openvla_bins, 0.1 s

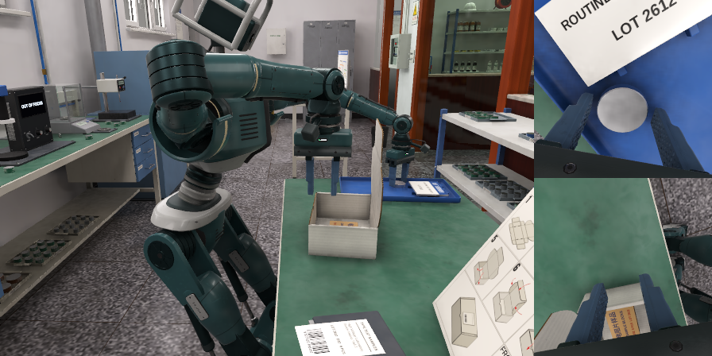R 113 22 829, 2 95 30, -98 -3 18, 36. L 477 11 1471, 1 96 29, -78 19 -60, 63. Base. Camera 478, -2 -96 -30

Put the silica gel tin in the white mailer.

128 128 128 128 128 128 82 128 130 128 128 128 128 147 128 128 128
